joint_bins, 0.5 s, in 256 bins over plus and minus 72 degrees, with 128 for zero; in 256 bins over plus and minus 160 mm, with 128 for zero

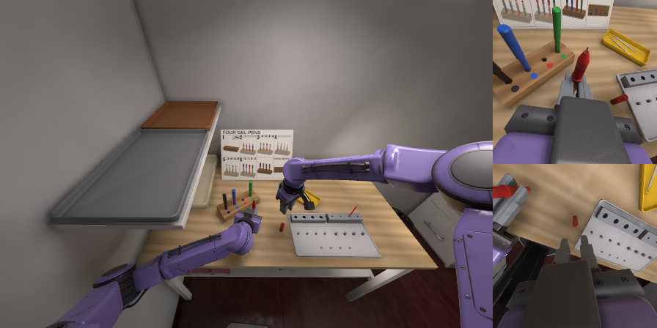R joints 125 17 37 94 -34 -62 25, 524 -126 933, 1 0 -100, 63 -78 0, 22. L joints 33 27 113 108 -32 74 -137, 545 2 872, 84 -22 -50, -25 -97 0, 11. Torso joints 767. Base. Camera 134 5 1492, 76 5 -65, 7 -100 0

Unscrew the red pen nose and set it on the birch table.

136 108 124 117 153 125 179 59 128 128 128 128 128 128 128 0 128 128 128 128
